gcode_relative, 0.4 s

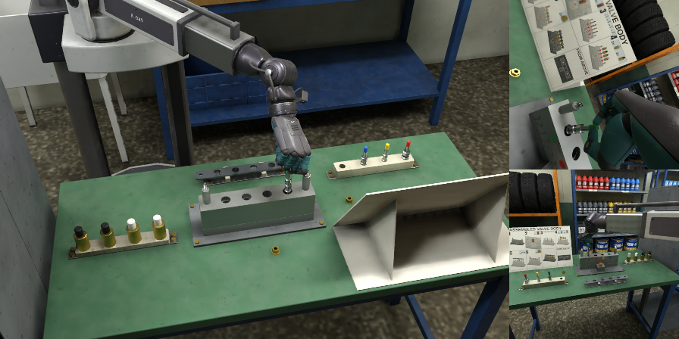R 647 382 158, 13 -32 -94, 92 38 0, 0, tips 17 37 104, 19 56 104, 7 32 70, -8 29 64, -17 31 56. Base. Camera 1531 130 1014, -72 14 -68, 21 98 -1

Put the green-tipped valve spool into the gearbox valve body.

G91 G1 X-0.2 Y0.2 Z-4.8
